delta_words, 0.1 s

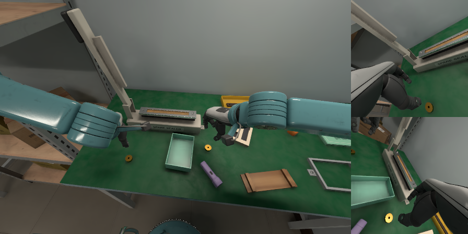R 129 394 279, 0 100 0, -44 0 90, 27, tips 15 18 124, 15 76 125, 6 43 74. L -175 385 249, 0 100 1, 44 0 -90, 28, tips 15 -17 125, 15 -76 126, 6 -43 74. Base. Camera 510, 0 75 66, 100 0 0

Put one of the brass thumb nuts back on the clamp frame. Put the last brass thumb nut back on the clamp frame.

R right 4 down 27 near 7 ccw 9 close 4t500501500i500499500m501500500 L left 8 down 27 near 21 ccw 9 close 7t500499500i500502500m501500500 B500500500
